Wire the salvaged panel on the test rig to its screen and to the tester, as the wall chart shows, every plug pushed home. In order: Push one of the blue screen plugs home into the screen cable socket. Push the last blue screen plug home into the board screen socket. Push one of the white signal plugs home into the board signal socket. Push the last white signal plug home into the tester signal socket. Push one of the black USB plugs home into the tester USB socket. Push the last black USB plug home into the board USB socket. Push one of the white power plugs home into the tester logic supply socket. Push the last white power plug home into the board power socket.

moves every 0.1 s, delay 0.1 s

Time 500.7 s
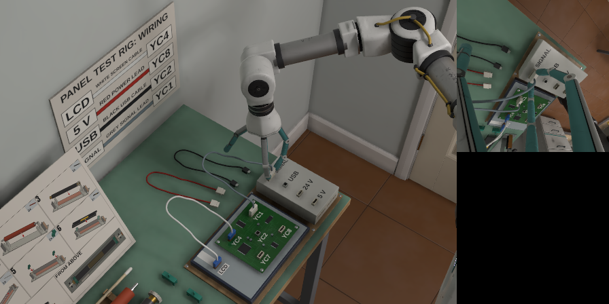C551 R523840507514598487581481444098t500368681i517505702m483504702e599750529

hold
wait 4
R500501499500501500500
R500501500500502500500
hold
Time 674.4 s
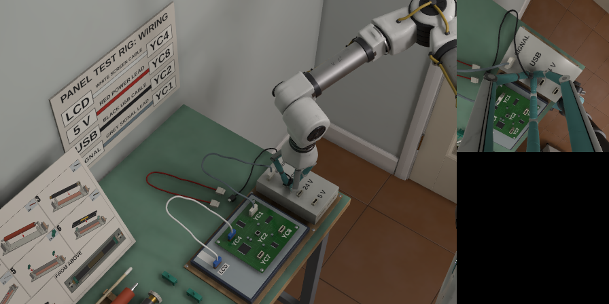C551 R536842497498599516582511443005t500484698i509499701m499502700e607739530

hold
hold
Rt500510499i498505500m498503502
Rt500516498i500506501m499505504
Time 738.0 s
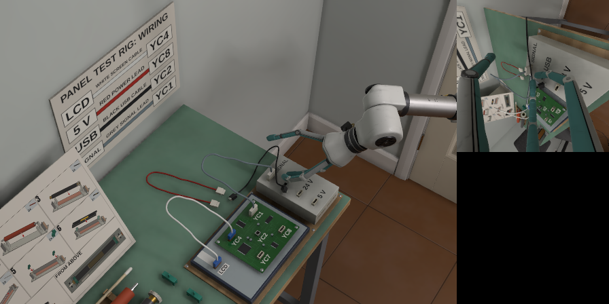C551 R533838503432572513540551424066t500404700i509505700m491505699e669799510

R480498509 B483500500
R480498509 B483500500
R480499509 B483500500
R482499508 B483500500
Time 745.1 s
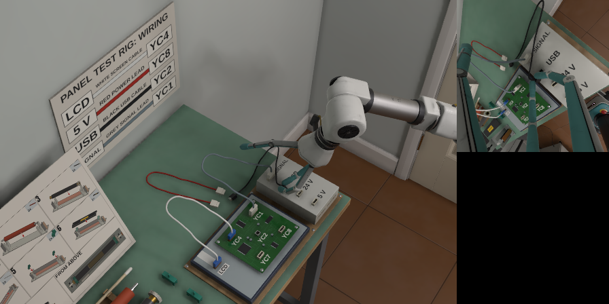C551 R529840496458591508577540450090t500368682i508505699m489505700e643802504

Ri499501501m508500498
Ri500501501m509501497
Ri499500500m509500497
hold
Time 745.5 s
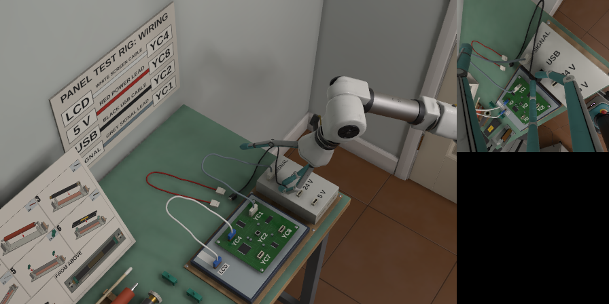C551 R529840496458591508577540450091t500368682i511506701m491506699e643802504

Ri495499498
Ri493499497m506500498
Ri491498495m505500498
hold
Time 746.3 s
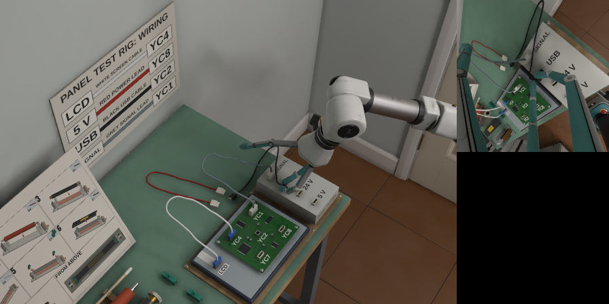C551 R529840496458591508577540450090t500368682i509505698m490506699e643801504

R501491498
R501491499
R501493500499502502500
R502495502498504505500
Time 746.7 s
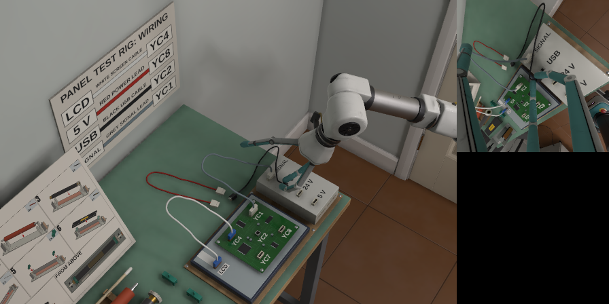C551 R529837496458590508577540450090t500368682i509505698m490506699e643801504

R504498503497506508500
R505499504497507509500
R505499504497507510500i500502503m500499501
R504499504497507510500i500503505m501498501
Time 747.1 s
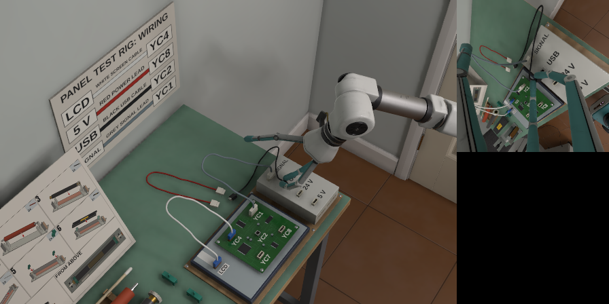C551 R530837498451587508569545443090t500368682i510505698m490506699e649802504

R504499503497507510500i499502505
R505500504496507510500i498502503m502497500
R505500503496507510500i497499499m503498499
R505500503496507509500i499498497m501500499
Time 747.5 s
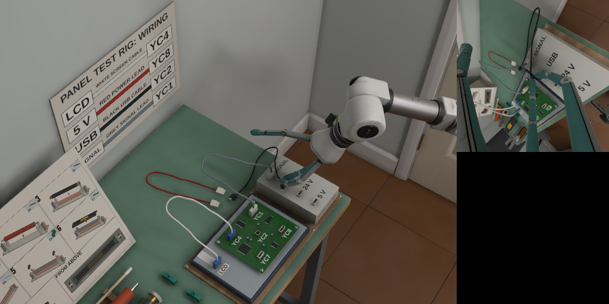C551 R531837499442581509560549437089t500368682i509508703m491504700e657803504

R504500503497507509500i500498496m500502499
R503500502498505507500i502499498m499502500
hold
Rm499501500
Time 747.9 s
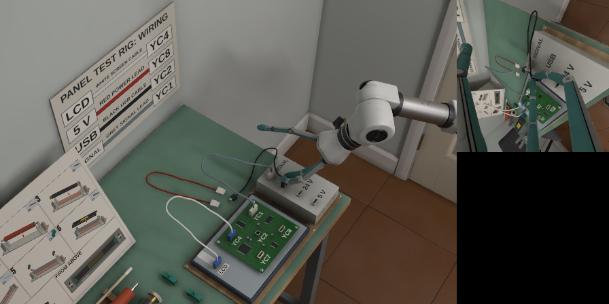C551 R532837501437577511552552432089t500368682i509505700m491505700e663804503

hold
hold
hold
hold
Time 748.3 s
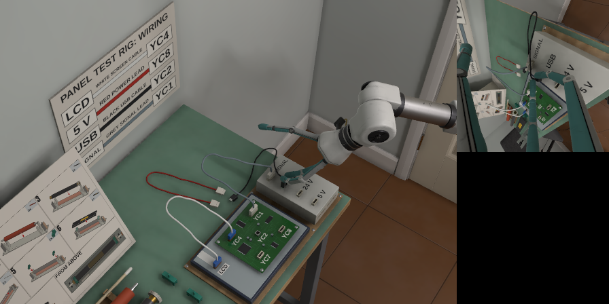C551 R532837501436576511551552432090t500368682i509505700m491505699e663804503

hold
hold
hold
hold
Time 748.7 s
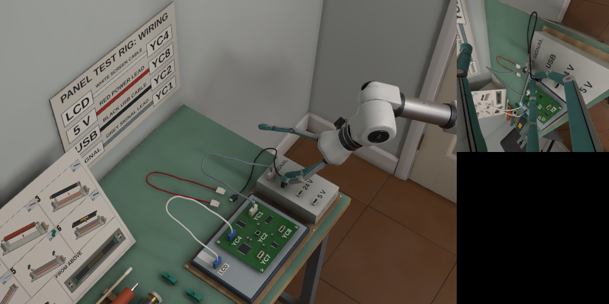C551 R532837501436576511551552432090t500368682i509505700m491505699e663804503

hold
hold
Ri510506500m490506500
hold
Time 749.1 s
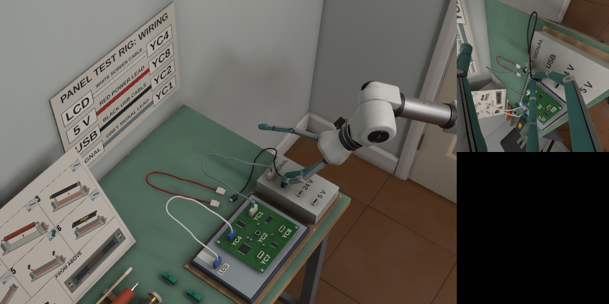C551 R532837501436576511551552432092t500368682i511506700m489506699e663804503

hold
hold
hold
hold
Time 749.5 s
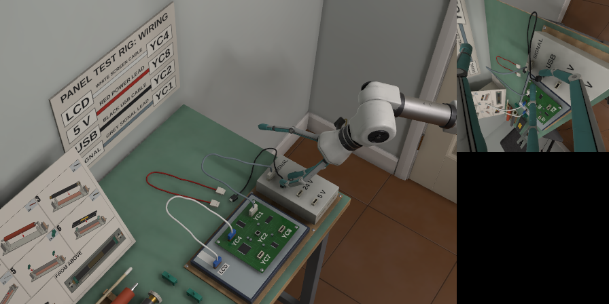C551 R532837501436576511551552432105t500368682i519511700m481511699e663804503

hold
hold
hold
R499498499499497497500
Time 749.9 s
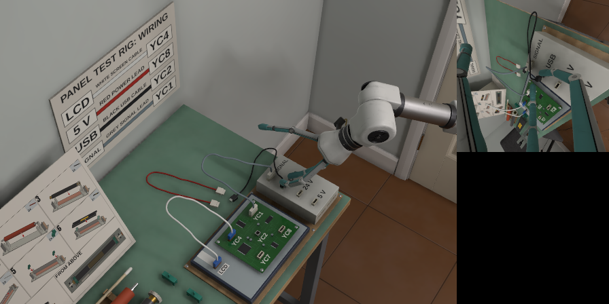C551 R532837501436576511551552432105t500368682i519511700m481511699e663804503

R498498500497493493500
R496497501496491490500
R496498501495489489500
R496498500495489488500
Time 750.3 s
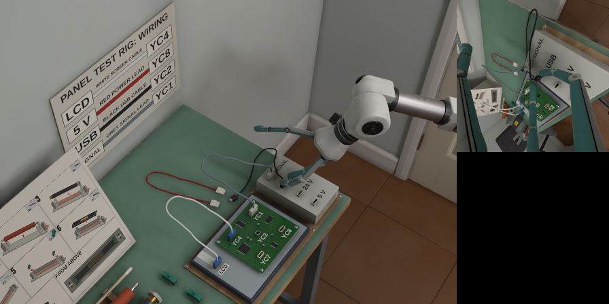C551 R531837501442582503561545434105t500368682i519511700m481511699e658803504

R496498499495489488500
R496498500496489488500
R496499500496489489500
R496499500496489489500
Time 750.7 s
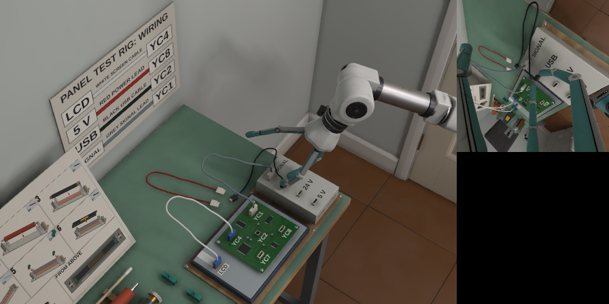C551 R530838500453588492573533440105t500368682i519511700m481511699e649801505

R496500500495489489500
R495501499495489488500
R495502499495489488500
R495502499496489488500
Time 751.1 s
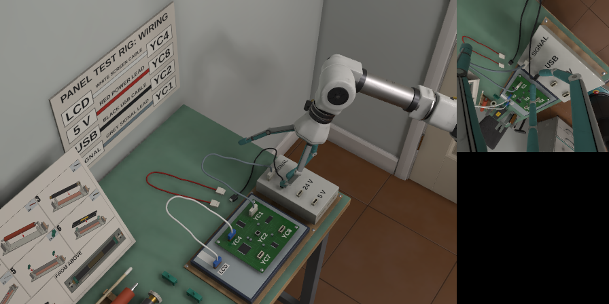C551 R530839500466592482583520448105t500368682i519511700m481511699e639799505

R496502499496489489500
R496502499496489489500
R496502499496490489500
R497501499497493492500
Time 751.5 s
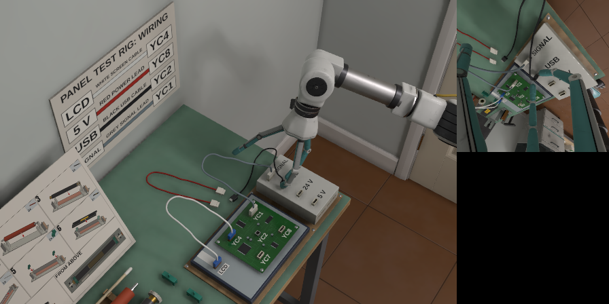C551 R529840500480594474590507458105t500368682i519511700m481511699e628795504

hold
hold
hold
hold
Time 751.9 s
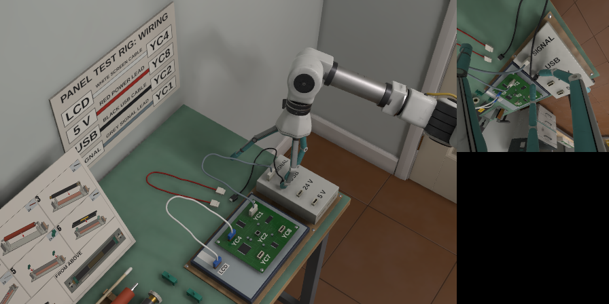C551 R529840500485595472592503461105t500368682i519511700m481511699e625794503

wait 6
R500499498502502498500
R499499497503505496500
hold
hold
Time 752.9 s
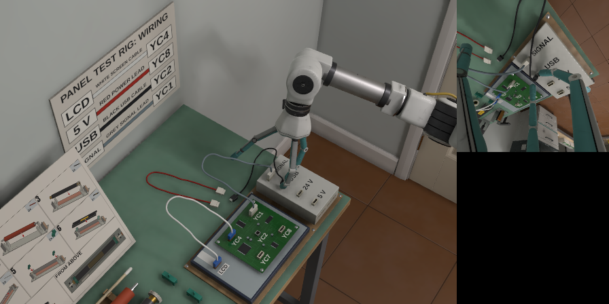C551 R529840500487596474591501458105t500368682i519511700m481511699e624794503

R500498499501501499500
hold
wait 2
Ri490494500m510494500
hold
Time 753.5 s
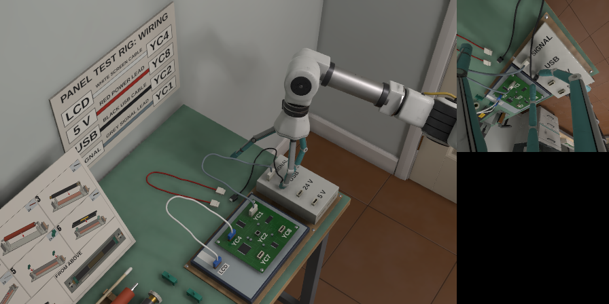C551 R529840500487596475590501457105t500368682i519511700m481511699e623793503

hold
Rm504498500
Ri494499498m506498499
Ri492498498m509498499
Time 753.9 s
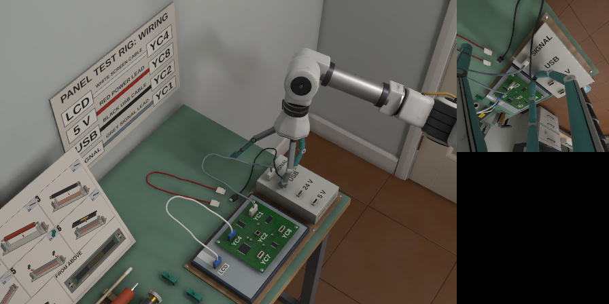C551 R529840500487596475590501457093t500368682i512506700m488506700e623793503

Ri490498497m511498498
Ri489498496m512498496
Ri487498496m514498495
Ri486498495m515499493
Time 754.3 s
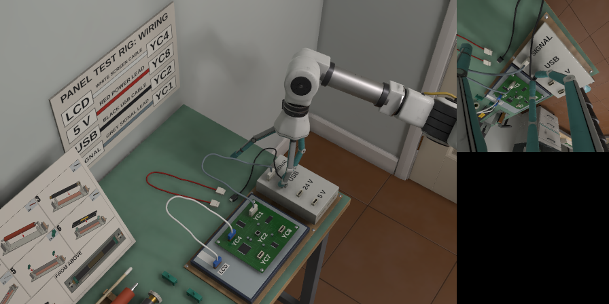C551 R529840500487596475590501457092t500368682i511505700m489505701e623793503

hold
hold
hold
R500497498
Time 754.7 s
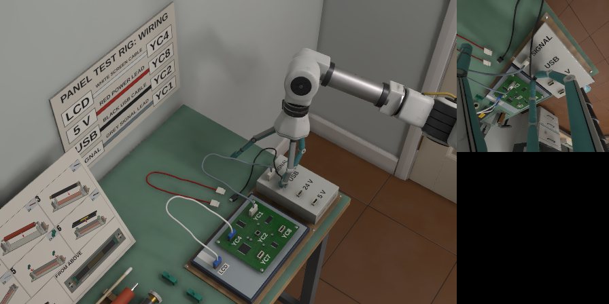C551 R529840500487596475590501457091t500368682i511505700m489506699e623793503

R500495498
R500492498
R501491498
R502493499502503499500
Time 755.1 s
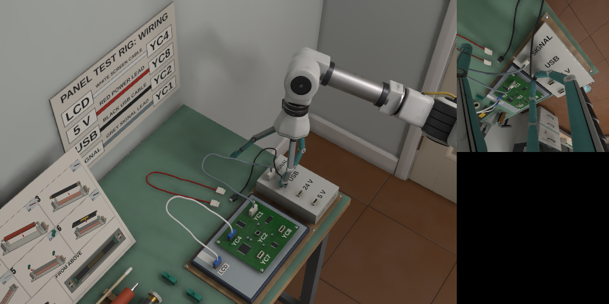C551 R529839500487596475590501457091t500368682i511505700m490506699e623793503

R503495499503506497500
R503497499505508496500
R503498499505508495500
R503498499506508496500
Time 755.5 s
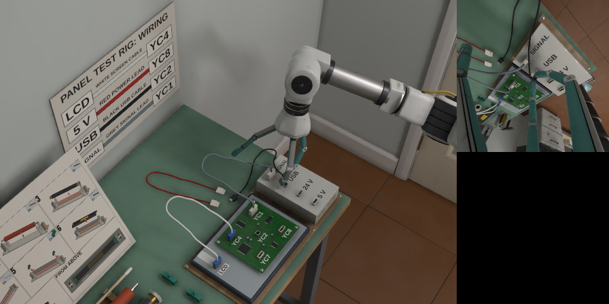C551 R529838500489597479588499452091t500368682i511505700m490506699e623792503

R503498500506509496500
R503498500506509496500e499492503
R503498500505509496500
hold
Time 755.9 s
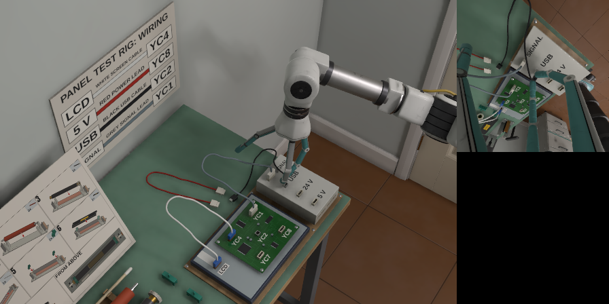C551 R530838501492599486583499444091t500368682i511505700m490506699e622790504

R502498499502503498500
hold
hold
R500499498
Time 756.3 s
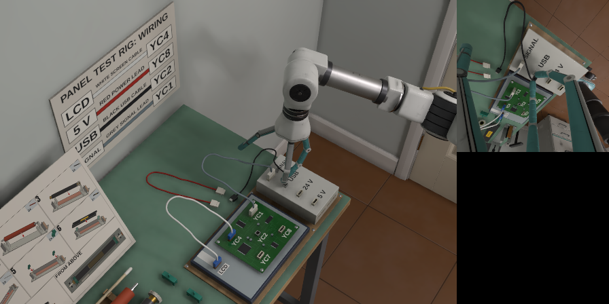C551 R531838501494599488580498441091t500368682i511505700m490506699e622789504

hold
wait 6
R500500499499502497500e496494501
R500500499497503495500
R499501500e492489501
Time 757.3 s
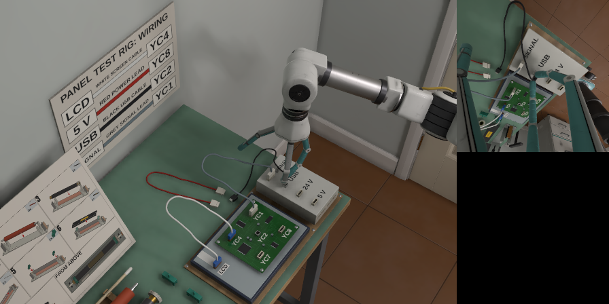C551 R531838501495599487580497440091t500368682i511505700m490506699e621788504

Re496491502
R500500499
R501500499
R501500498
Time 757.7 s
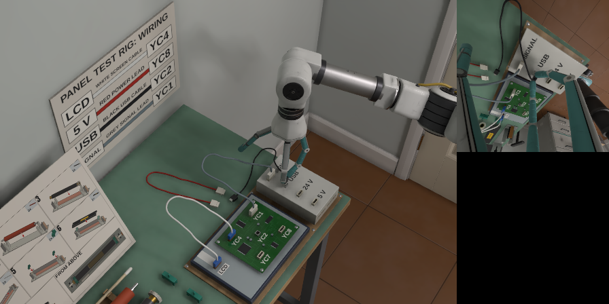C551 R531839501498599485579493439091t500368682i511505700m490506699e620786504

hold
R501500498
hold
R500499499
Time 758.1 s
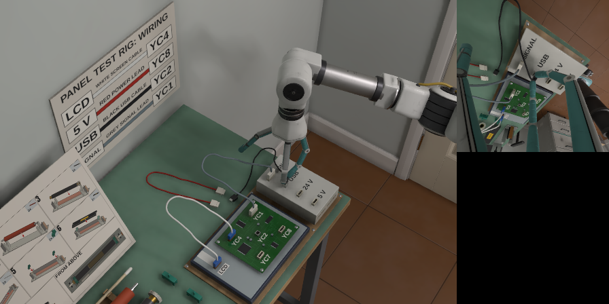C551 R531839501498599485579493439091t500368682i511505700m490506699e620786504

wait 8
R501499498
R501500498
hold
hold
R500500499
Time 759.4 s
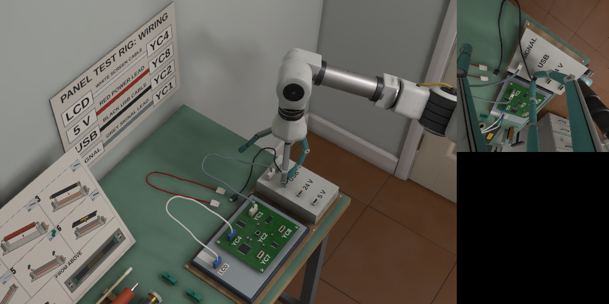C551 R531840501498599485579493439091t500368682i511505700m490506699e620786504

hold
hold
hold
hold
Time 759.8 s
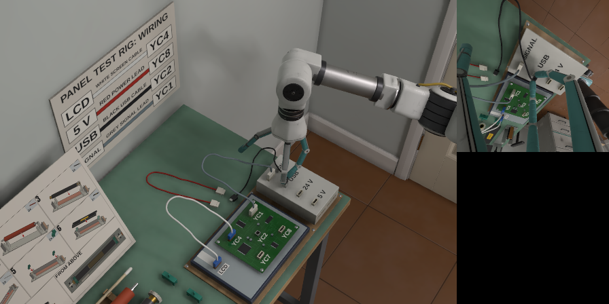C551 R531840501498599485579493439091t500368682i512505700m490506698e620786504

R500499499
hold
R500499500
hold
R500499501
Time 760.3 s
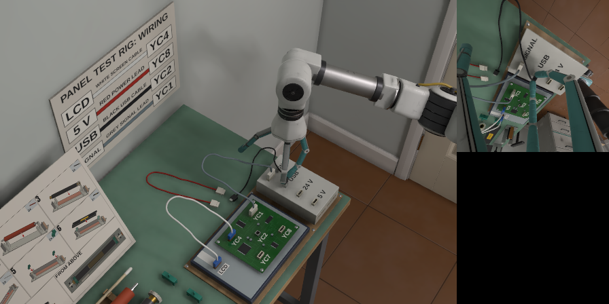C551 R531840501498599485579493439091t500368682i512505700m490506698e620786504

hold
R500499501
hold
hold
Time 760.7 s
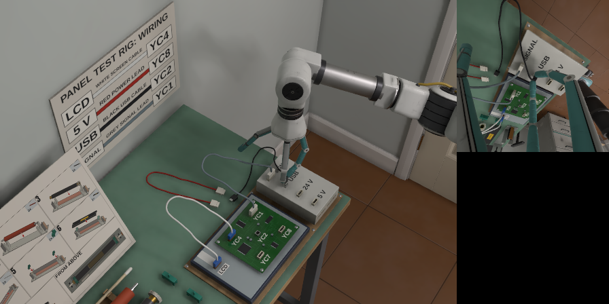C551 R531840502498599485579493439091t500368682i512505700m490506698e620786504

hold
hold
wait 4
R501499498503500500500
R501498497505500501500
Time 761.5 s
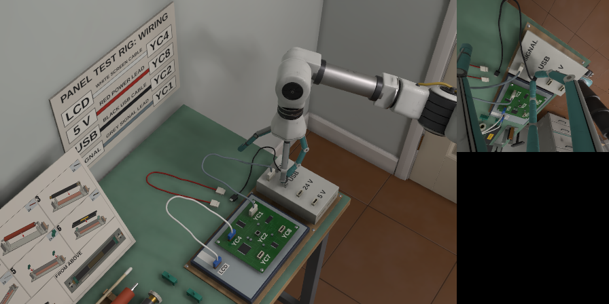C551 R531840502498599485579493439091t500368682i512505700m490506698e620786504

R501498496507500502500
R502498495508500503500
R502499494509499503500
R502499494509499503500
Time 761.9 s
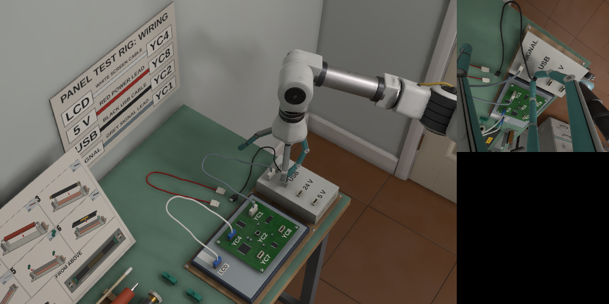C551 R531840502496600492579499438091t500368682i512505700m490506698e621786505

R502499494509499503500
R502499494509500503500
R502499494509499504500
R502500494509499504500
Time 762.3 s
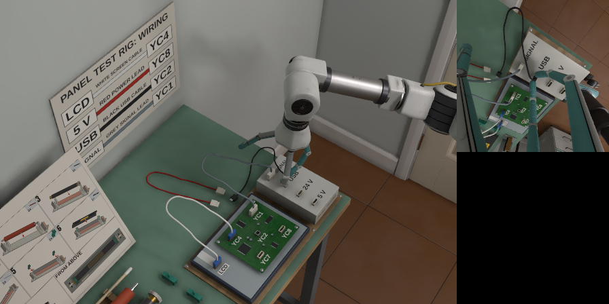C551 R531839501493600502579507439091t500368682i512505700m490506698e623786506

R502500494509499504500
R502500494508499503500
R501500495506500502500
hold
